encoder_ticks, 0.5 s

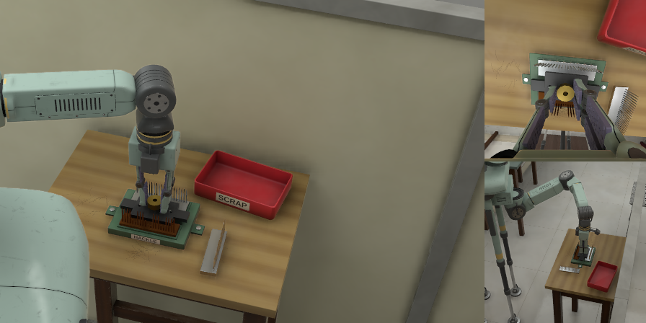R joints -19 110 85 104 69 90 -72, 613 -284 63, 0 0 -100, -24 -97 0, 28. Torso joints 529. Base. Camera -457 -253 1065, 75 -13 -65, -12 -99 7
1837,3304,3011,3230,2834,3073,1225,28,529,0,0,2048

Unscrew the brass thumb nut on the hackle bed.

1839,3308,3009,3228,2831,3076,556,23,529,0,0,2048
